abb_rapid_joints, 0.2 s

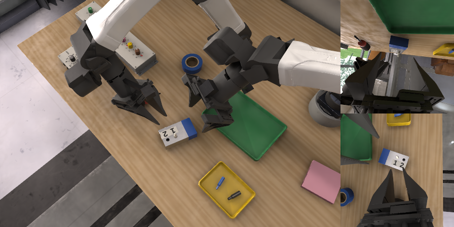R joints -9 30 91 77 57 58, 388 -229 78, -16 58 -80, 96 29 1, 26. L joints 71 40 72 38 128 48, 304 -175 63, 71 -18 -68, 23 97 -1, 75. Camera 513 50 706, -22 -39 -90, -81 59 -6
T_ROB_R: MoveAbsJ [-9.5,30.2,90.7,76.8,57.2,58.1], vmax, fine, tool0;
T_ROB_R: g_MoveTo 26.2;
T_ROB_L: MoveAbsJ [71.4,39.7,71.7,38.1,128.0,47.5], vmax, fine, tool0;
T_ROB_L: g_MoveTo 75.0;

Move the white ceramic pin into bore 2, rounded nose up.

T_ROB_R: MoveAbsJ [-6.6,28.0,95.4,72.1,56.3,61.6], vmax, fine, tool0;
T_ROB_L: MoveAbsJ [70.1,41.8,71.7,35.5,127.8,46.1], vmax, fine, tool0;
